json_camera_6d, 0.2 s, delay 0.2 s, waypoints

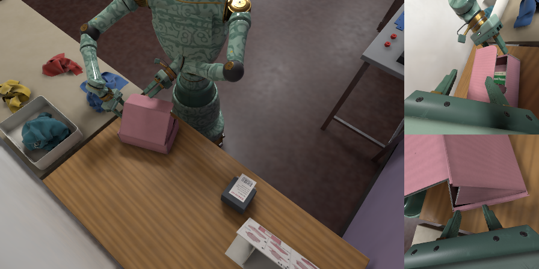R -395 -113 1504, 46 56 68, -30 83 -48, 49. L -253 -196 1398, -73 68 -1, 12 13 98, 65. Base. Camera 1334, 0 -50 -86
{"right": {"position": [-0.395, -0.113, 1.504], "rotation": [0.836, -0.019, -0.549, -0.296, 0.826, -0.479], "gripper": 0.049}, "left": {"position": [-0.253, -0.196, 1.398], "rotation": [-0.671, -0.720, 0.177, 0.116, 0.134, 0.984], "gripper": 0.065}, "base": [0.000, 0.000, 0.000]}

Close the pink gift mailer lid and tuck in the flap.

{"right": {"position": [-0.395, -0.108, 1.512], "rotation": [0.843, -0.016, -0.537, -0.294, 0.823, -0.486], "gripper": 0.049}, "left": {"position": [-0.258, -0.155, 1.438], "rotation": [-0.622, -0.759, 0.194, 0.112, 0.159, 0.981], "gripper": 0.068}, "base": [0.000, 0.000, 0.001]}
